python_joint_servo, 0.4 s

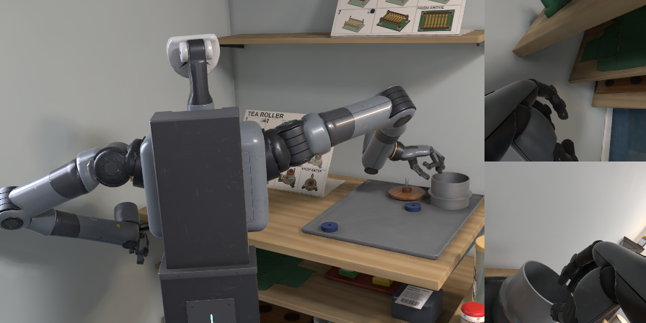R joints 82 93 -121 94 36 -80 132, 496 -700 923, 0 -52 -85, 0 -85 52, 26, tips 17 26 124, 25 68 124, 6 68 124, -13 40 67. L joints -6 75 -48 131 -3 -54 85, 401 258 723, 0 0 -100, -100 -9 0, 16, tips 18 -24 107, 26 -69 109, 6 -44 75, -13 -40 67. Torso joints 602. Base. Camera -1278 -102 1530, 96 1 -29, -1 -100 -7
right.servo_j([1.431, 1.631, -2.116, 1.636, 0.635, -1.389, 2.303])
right.gripper.move(0.026)
right.move_thumb(0.017, 0.026, 0.124)
right.move_index(0.025, 0.068, 0.124)
right.move_middle(0.006, 0.068, 0.124)
right.move_ring(-0.013, 0.040, 0.067)
left.servo_j([-0.101, 1.305, -0.845, 2.278, -0.048, -0.935, 1.475])
left.gripper.move(0.016)
left.move_thumb(0.018, -0.024, 0.107)
left.move_index(0.026, -0.069, 0.109)
left.move_middle(0.006, -0.044, 0.075)
left.move_ring(-0.013, -0.040, 0.067)
torso.move(0.602)
base.move(0.000, 0.000, 0.000)

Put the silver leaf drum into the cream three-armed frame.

right.servo_j([1.392, 1.549, -2.107, 1.550, 0.679, -1.373, 2.318])
right.move_index(0.025, 0.068, 0.125)
right.move_middle(0.006, 0.068, 0.125)
right.move_ring(-0.013, 0.040, 0.066)
left.servo_j([-0.103, 1.306, -0.844, 2.279, -0.049, -0.935, 1.476])
left.move_index(0.026, -0.068, 0.109)
left.move_middle(0.006, -0.044, 0.074)
